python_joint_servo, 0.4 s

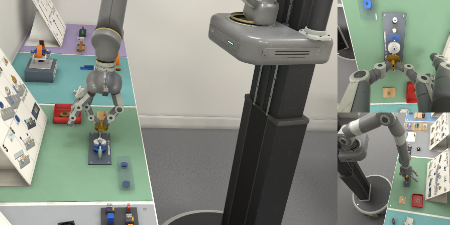R joints 13 54 -1 118 7 6 -12, 485 -110 856, 4 -1 -100, 98 -22 4, 8, tips 0 -18 175, 30 96 175, 0 14 178, -30 97 175. Torso joints 935. Camera 749 1143 1502, -33 -84 -43, -94 33 10
arm.servo_j([0.235, 0.942, -0.019, 2.067, 0.131, 0.111, -0.214])
arm.gripper.move(0.008)
arm.move_thumb(0.000, -0.018, 0.175)
arm.move_index(0.030, 0.096, 0.175)
arm.move_middle(0.000, 0.014, 0.178)
arm.move_ring(-0.030, 0.097, 0.175)
torso.move(0.935)

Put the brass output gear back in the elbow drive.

arm.servo_j([0.235, 0.963, -0.014, 2.049, 0.122, 0.103, -0.224])
arm.gripper.move(0.000)
arm.move_thumb(0.000, -0.007, 0.171)
arm.move_index(0.030, 0.094, 0.177)
arm.move_middle(0.000, -0.003, 0.170)
arm.move_ring(-0.030, 0.094, 0.177)
